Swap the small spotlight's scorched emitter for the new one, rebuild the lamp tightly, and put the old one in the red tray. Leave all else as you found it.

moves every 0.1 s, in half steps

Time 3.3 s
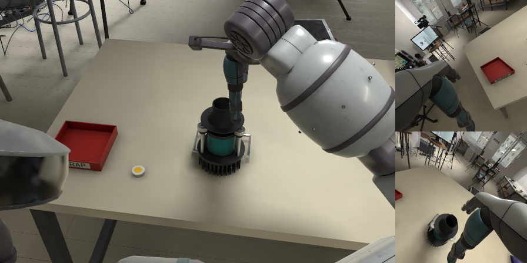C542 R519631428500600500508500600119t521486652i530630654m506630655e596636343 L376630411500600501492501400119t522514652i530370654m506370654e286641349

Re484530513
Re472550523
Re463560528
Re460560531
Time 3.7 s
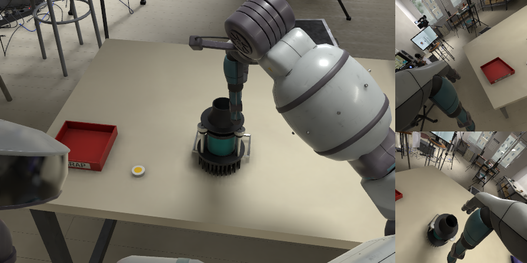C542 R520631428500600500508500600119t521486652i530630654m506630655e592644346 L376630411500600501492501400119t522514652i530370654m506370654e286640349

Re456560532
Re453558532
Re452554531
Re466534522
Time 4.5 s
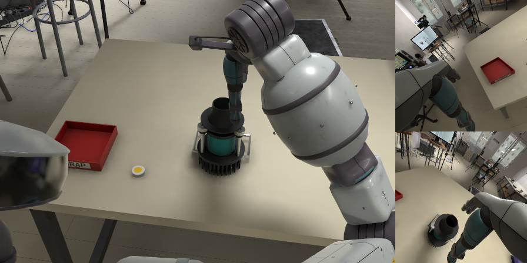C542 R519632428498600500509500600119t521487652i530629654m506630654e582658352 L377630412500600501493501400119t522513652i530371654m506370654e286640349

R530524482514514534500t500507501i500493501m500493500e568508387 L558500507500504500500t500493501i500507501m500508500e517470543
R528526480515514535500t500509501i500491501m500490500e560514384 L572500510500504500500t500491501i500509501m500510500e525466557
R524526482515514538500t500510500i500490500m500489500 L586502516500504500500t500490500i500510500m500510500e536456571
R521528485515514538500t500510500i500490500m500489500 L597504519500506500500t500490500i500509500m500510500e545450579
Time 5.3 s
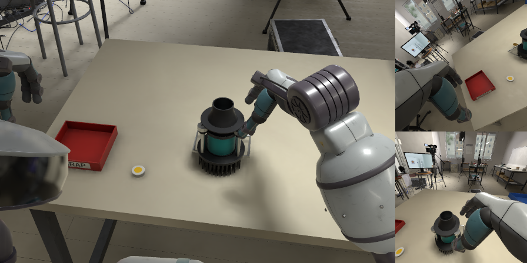C542 R527642422453585524531490594077t522512654i530608656m506611654e591676312 L413631418499600500486500401075t522490653i530395655m506395654e304623378

R518532485515514535500t500493499i500503499 L613502520501508499500t500483499i500509499m500505499e585464577
R520532486514514534500t500495499e437596430 L614504519499506499500t499500500i500502500m500503500e587466574
R518532485513514535500e425594436 L614502519500506497500t500499500i500503500m500504500e593472568
R517534486513514535500e418590437 L614502519501506499500e599488565
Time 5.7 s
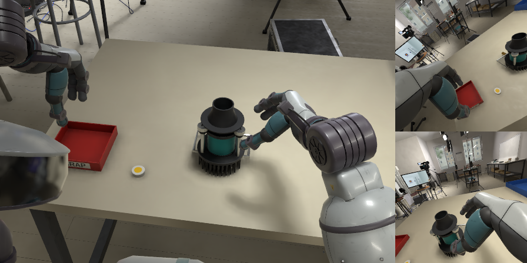C542 R530647419437568538543490590085t521505653i530611655m506611654e579695297 L436631422500600500481500402065t521484653i530399655m506399654e322616394

R516534487514514534500e413586437 L613502520501506499500e604496560
R516536487514514534500e406580439 L613504520501506499500e604498554
R513536487515514535500e400574442 L616504520501508499500e604496546
R509536489515514535500e394568447 L614502519501508499500e604494540
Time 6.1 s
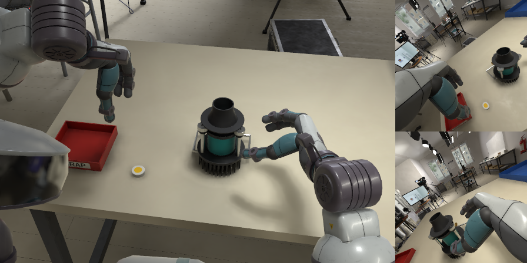C542 R533653417427547550554493584086t521505653i530611655m506611654e561711285 L460632426500600500476500403064t522484653i530399655m506399654e344615405

R506538492514514534500e391562453 L614502519501506499500e605494534
R501538496514512534500e391554461 L613502520501506499500e603494530
R494538503511510528500 L613504520501506499500e603494524
R489534508507506518500 L613504520501506499500e600494519
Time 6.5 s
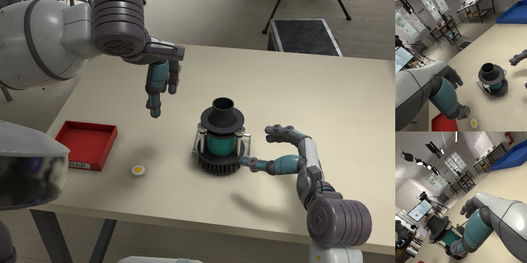C542 R533660416424525560562498579086t521505653i530611655m506611654e540722277 L483632429499600500472500404064t522484653i530399655m506399654e366613411

R482526515503504508500 L609502519501506499500e596492515
R477518517 L600500519501506499500e582472509
R483510511 L585502515501506499500e561460505
R493500504 L569498513e551460500
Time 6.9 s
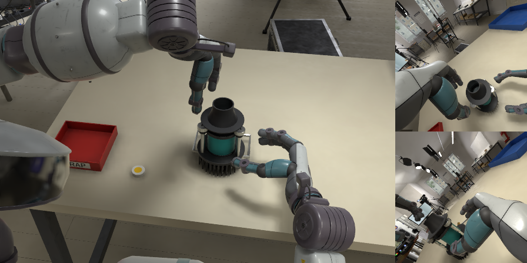C542 R530663420424521562563500578086t521505653i530611655m506611654e533725278 L504633433499600500468499405064t522484653i530399655m506399654e383608413

L552500510500504497500
L540498509
L520502506
L506500503501500499500
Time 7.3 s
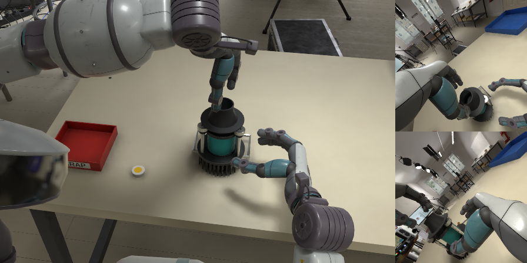C542 R530664420424521562563500578086t521505653i530611655m506611654e533724277 L512633434500600499467499406064t522484653i530399655m506399654e391606413

hold
hold
hold
R489504514 L506512503
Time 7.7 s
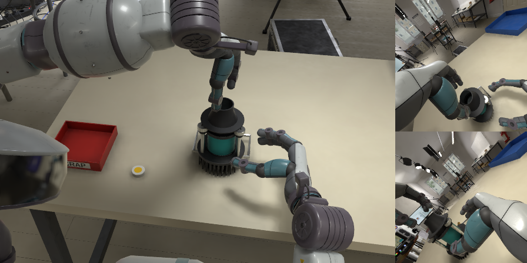C542 R530663419424521562563500578086t521505653i530611655m506611654e533724277 L512633435500600500467500406064t522484653i530399655m506399654e390606413

R476506527500502500500 L511524503
R460510539 L510536501
R453514544500502500500t500503500i500498500m500498500e456516541 L504536501
R450516544500502500500t500506500i500495500m500495500e453516541 L500532500
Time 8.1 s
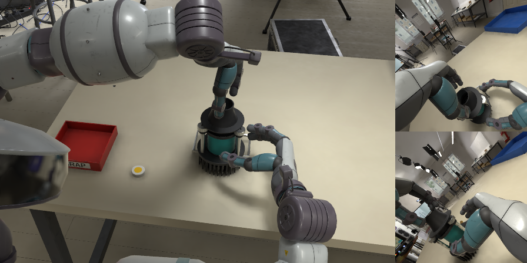C542 R523666426425521562564500577085t521505653i530611655m506611654e528726284 L514639435500600500466500406064t522484653i530399655m506399654e391609413

R452512539t500506500i500495500m500495500 L500522500t500499500i500502500m500501500
R460508531t500505500i500495500m500495500 L499512499t500496500i500505500m500505500
R472506523t500505500i500495500m500495500e496500513 Lt500492500i500508500m500508500
R486506511t500505500i500495500m500495500e510498501 Lt500490500i500510500m500510500
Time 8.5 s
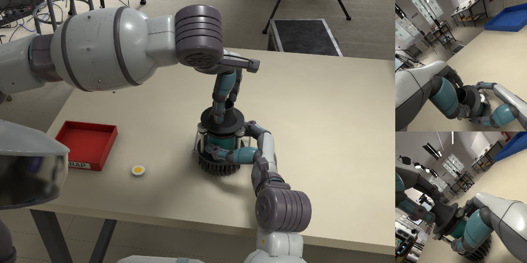C542 R515667433425521563564500577072t522512653i530604655m506604655e522728289 L514642435500600500467500406056t522480653i530404655m506404654e391611413

Rt500505500i500495500m500495500 Lt500490500i500511500m500511500
Rt500504500i500495500m500495500 Lt500495500i500511500m500511500
Rt500504500i500495500m500495500 Lt500504500i500502500m500510500
Rt500499500i500499500m500499500 Lt501487497i500509497m500501498
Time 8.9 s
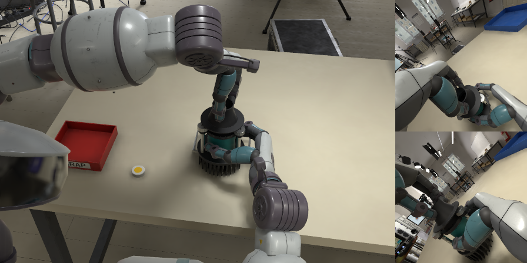C542 R514668434425521563564500577062t521516653i530599655m506598655e524728289 L514642435500600500467500406042t521477654i530413655m506415655e391611414

R500500500t501514499i500492499m500496499 Lt502469492i500518494m500504497
Rt502530495i500482497m500491498 Lt503463490i500521494m500506497
R500502500t503542490i500474495m500486497 Lt504462488i499523493m500509497
R500508500t503540490 Lt504462487i499525492
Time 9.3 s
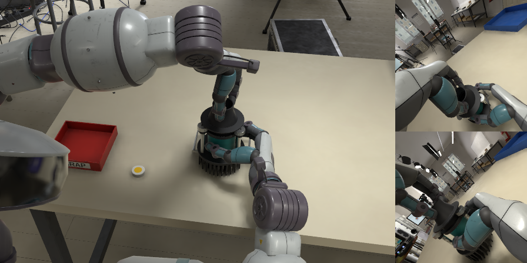C542 R514668434425521563564500577058t522519653i530597654m506598654e524728289 L514642435500600500466500406038t521473653i530414654m506414654e391611413

R500510500t503541489i499472494m500484496 Lt504462488m501510496
hold
hold
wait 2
R500512503 L501492501
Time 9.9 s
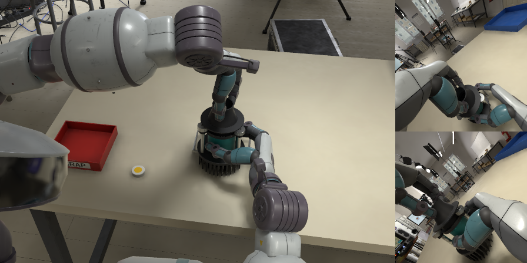C542 R514668433425521563564499577058t523519653i530597654m506598654e524728288 L514642435500600500467500406038t521473653i531414654m506414654e391611414

R500516503 L501484501e500484500
R501518501 L501472501
R500518500 L501462501
R500520503 L501470501
